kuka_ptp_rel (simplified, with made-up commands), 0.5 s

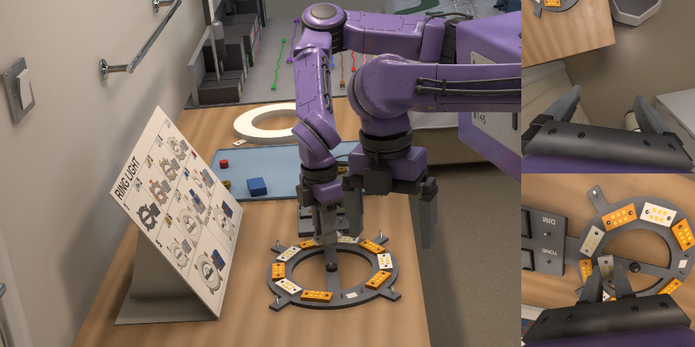R joints 103 36 65 111 -62 -84 88, 440 -104 53, 0 0 -100, -14 99 0, 23. L joints 152 57 40 102 84 110 -139, 472 328 281, 0 0 -100, -72 69 0, 94. Torso joints 652. Base. Camera 855 1316 868, -19 -89 -41, -96 26 -12

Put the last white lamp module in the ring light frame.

R: PTP_REL {A1 -2.57, A2 -21.13, A3 3.00, A4 -15.80, A5 4.58, A6 -0.41, A7 9.98}
R: GRIP(17.0)
